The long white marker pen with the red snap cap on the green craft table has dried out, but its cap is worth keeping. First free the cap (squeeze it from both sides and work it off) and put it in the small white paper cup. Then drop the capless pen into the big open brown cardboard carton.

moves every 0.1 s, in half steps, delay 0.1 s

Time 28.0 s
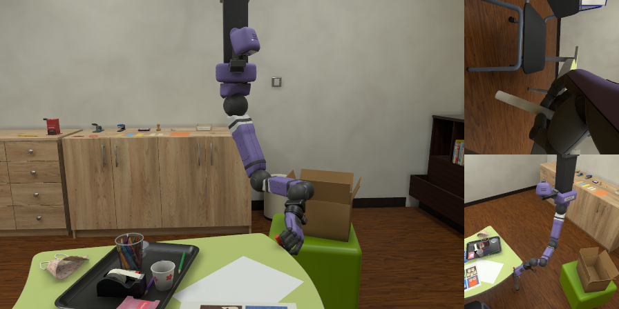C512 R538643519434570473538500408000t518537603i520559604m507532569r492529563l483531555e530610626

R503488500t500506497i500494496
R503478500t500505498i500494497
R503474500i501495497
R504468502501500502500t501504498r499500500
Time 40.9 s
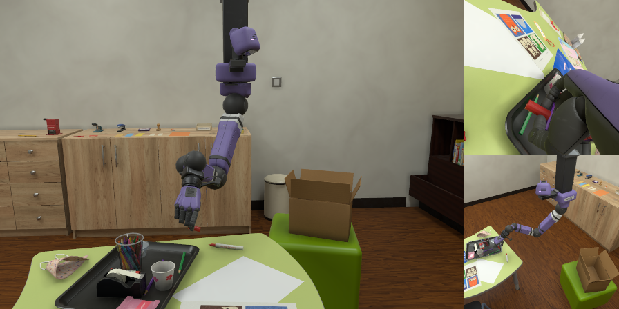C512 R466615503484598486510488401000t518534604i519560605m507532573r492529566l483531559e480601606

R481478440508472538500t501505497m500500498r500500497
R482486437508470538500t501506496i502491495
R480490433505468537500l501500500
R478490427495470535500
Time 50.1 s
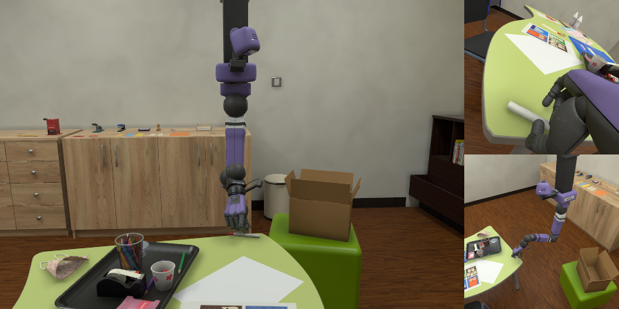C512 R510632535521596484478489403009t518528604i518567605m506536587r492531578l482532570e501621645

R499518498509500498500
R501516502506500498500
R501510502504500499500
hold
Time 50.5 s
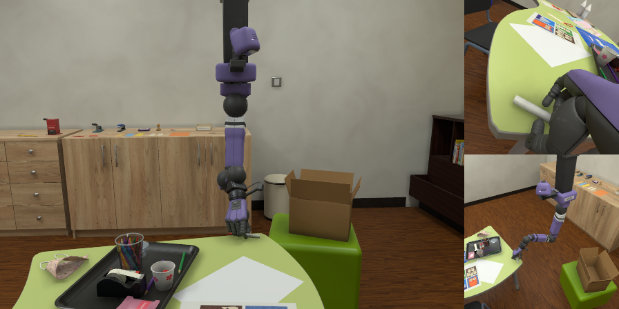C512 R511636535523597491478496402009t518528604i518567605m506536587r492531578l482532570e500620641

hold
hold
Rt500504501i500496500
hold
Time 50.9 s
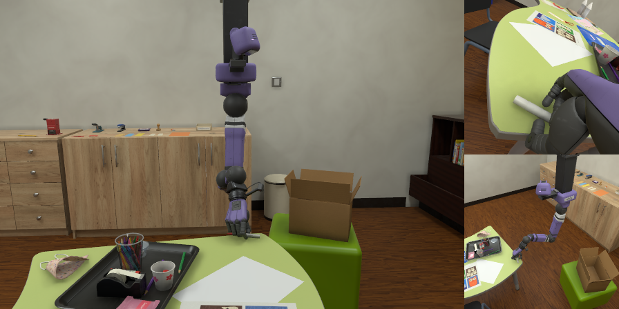C512 R511636535523597491478497402008t518528603i518567605m506536587r492531578l482532570e500620640

Ri501495499
Rt500502501i501495499
Ri501495499
Rt499502501i500495499
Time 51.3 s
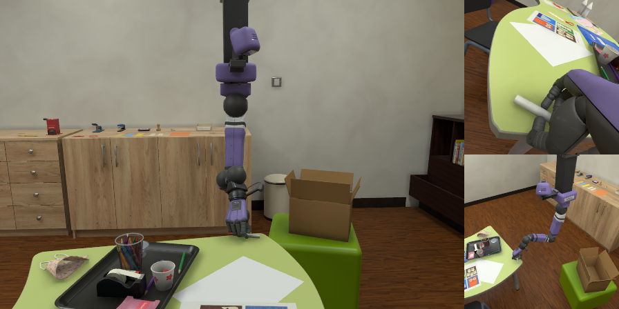C512 R511636535523597492478497402001t518533603i519561604m506536587r492531578l482532570e500620640

Rt499503501i500495499
Rt499500500i500499499
Rt500502499i501497498m500500498r500499497l501500499
Rt500505497i501494496m500498496r500499496l501499496
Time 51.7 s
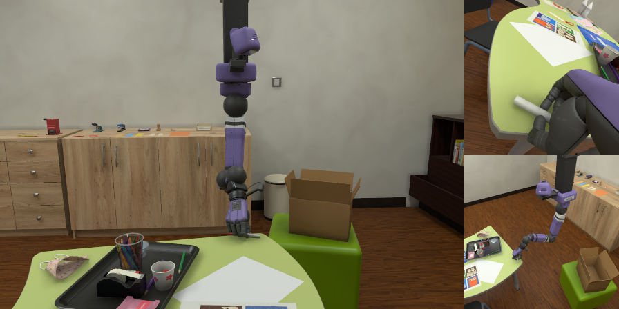C512 R511637535523597492478497402000t518534603i519558604m506536587r492531578l482532570e500620640

R498502501m500498496r500499496l502499496
R500494500494500499500t500506498i501492496m500498496r500499496l502499496
R500486500488500502500m500498496r500499496l502500496
R501482502486500502500t500504498i501493496m500499496r500499496l501499496
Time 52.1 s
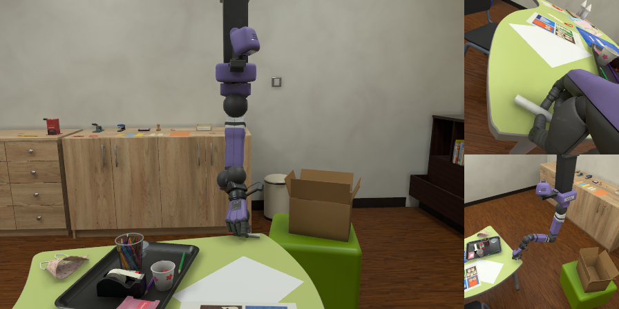C512 R511636535523597489478494403000t518536603i519558604m506534582r492530574l483531565e500620641

R500482503485500504500t500503498m500499496r500499496l501499496
R497488500t500502498i501495497m500499496r500499496l500499496
R498496501m500499496r500499496
Rt500501499i501496498m500499496r500499496l500501499
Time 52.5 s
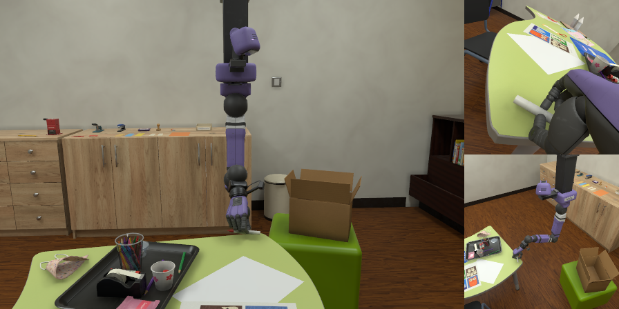C512 R511633535521596482479487403000t518536604i519558604m507532577r492529569l484530560e502621647

Rm500500497r500500497
R503498500498500501500m500501499l500501502
R523488502493492504500m500501501r500501499
R547478503485484507500
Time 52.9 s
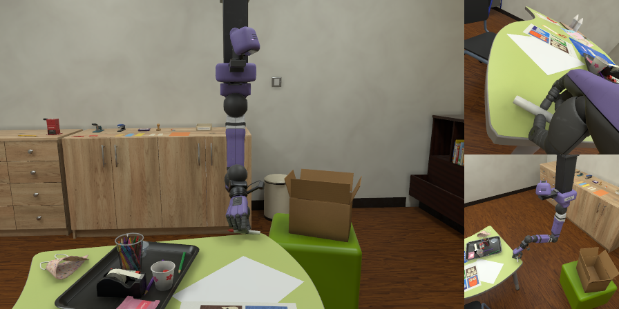C512 R511633535520596481479485403000t518536604i519558604m507533574r492528567l483531559e502621647

R565468506478478511500
R577464511475476513500
R591464518475474513500
R603468526476472509500
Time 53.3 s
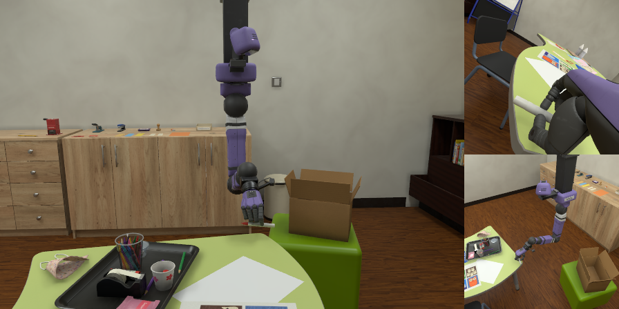C512 R525625536516594469497469405000t518536604i519558604m507533575r492529567l483531560e504622652

R612474534480470504500
R614476540483470498500t499502498
R615480547485470497500i501495497m500500499r499500498
R613480554485468497500t500503497i501494496m500500498r499500497l501500499
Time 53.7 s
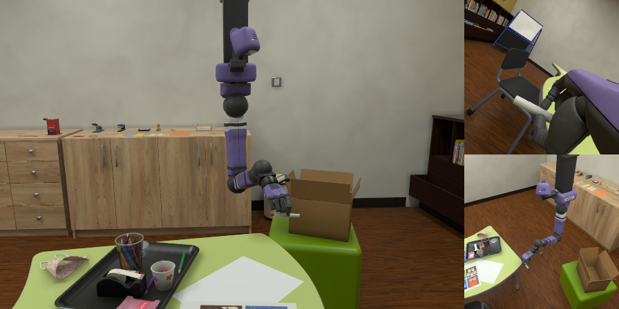C512 R549620543521589460517456412000t518536604i519558604m507533575r492529567l483531560e504622657

R612480563485466497500t500504497i501493496m500500497
R609480568485466497500m500500497r500500496l501500498
R607482575485466497500t500505496i501492495
R602484582486464496500m500500498
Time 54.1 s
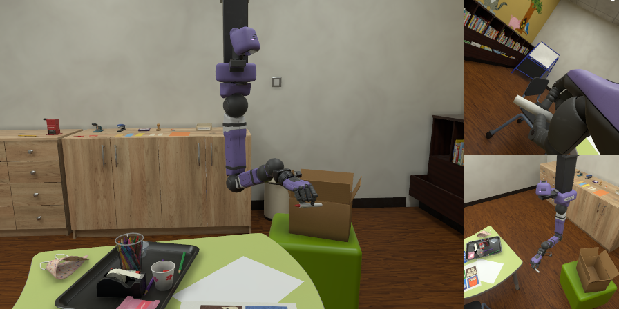C512 R573615556532584456537446424000t518536604i519558604m507533571r492529565l483531558e503622661

R597488588487462497500i502492496
R594488594489462499500
R590492599490462501500
R586494606493462501500
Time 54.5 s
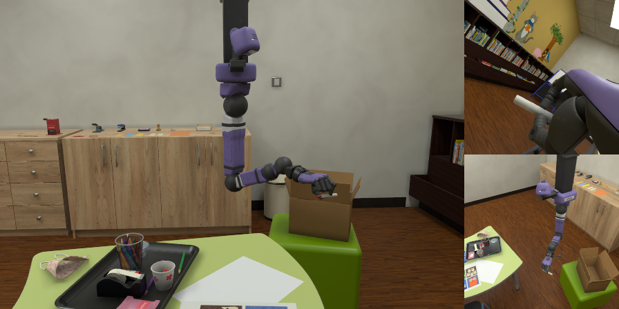C512 R594612575544580459555440442000t518536604i520558604m507533570r492529564l483531557e501622664

R579498611494460502500
R575500612497460503500
R569500614501462504500
R566498617507462505500
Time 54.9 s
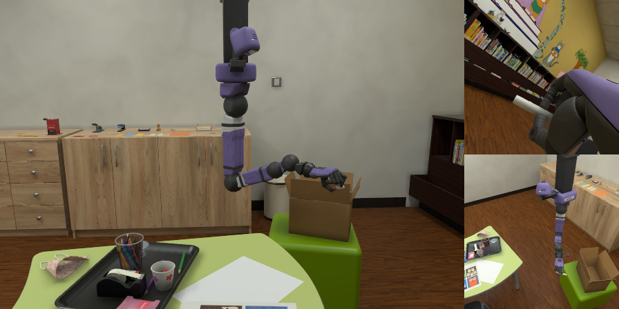C512 R611612599553579470570439462000t519536604i520558604m507533570r492529564l483531557e500622664

R559498617508462506500
R551498617511464509500
R542498619512466514500
R534500622511466517500
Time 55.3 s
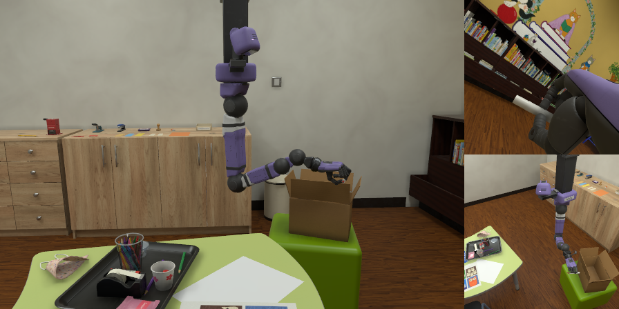C512 R623612625553584489581445478000t519536604i520558604m507533570r492529564l483531557e504622661

R524502623508468519500
R515504621504472523500
R507504617499476524500
R504504614497478521500
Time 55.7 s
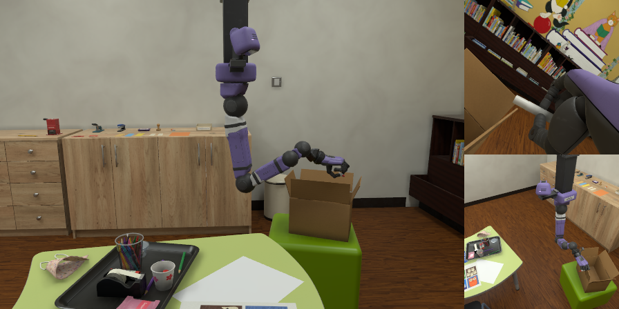C512 R627612651542591502591459495000t519536604i520558604m507533570r492529564l483531557e514621657

R499502611496478517500
R494502612495478512500
R490504607495478507500
R485508607498478504500
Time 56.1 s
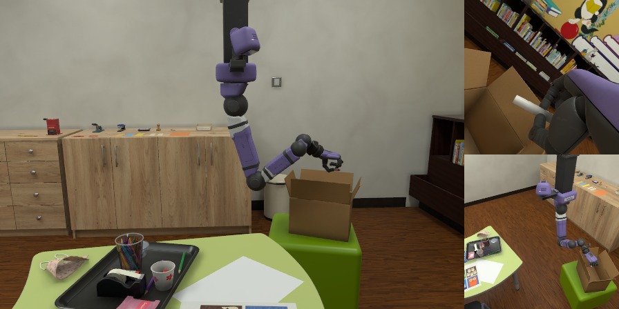C512 R626612675532595504594468512000t519536604i520558604m507533570r492529564l483531557e527619657

R480516598501478504500i500494496
R478524589503478503500t500503497i500494497e460510523
R478534573501482504500i500495497e433516520
R469546557499486506500t500502498m500500501e428514513
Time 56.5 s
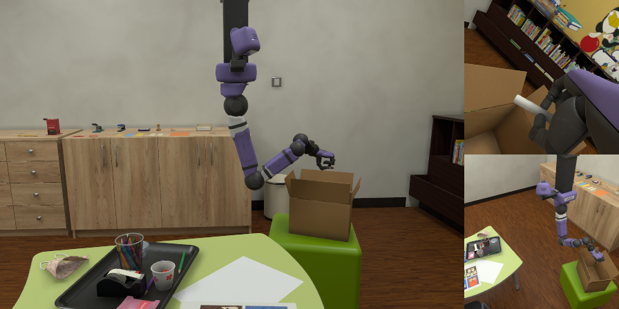C512 R622616695528596509592470527000t519537604i519558604m507533570r492529564l483531557e525620662

R474554535497490505500i501494497e440510506
R484558516497494505500i501495497
R492558506495498507500t500501498i501496498m500500501l500500502
R498554501495500507500m500500502r500501500
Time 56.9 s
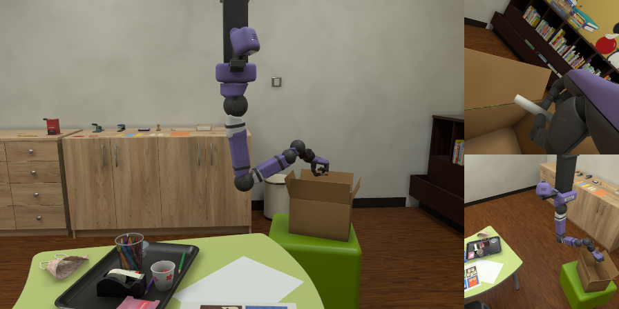C512 R617627702523597509591476533000t519536604i519558604m507533571r492529564l483531557e512622664

R502552499496500508500m500500503r500501501l501500503
R503546495498502507500i500496498l501500503
R503530495m500500502r499500501
hold
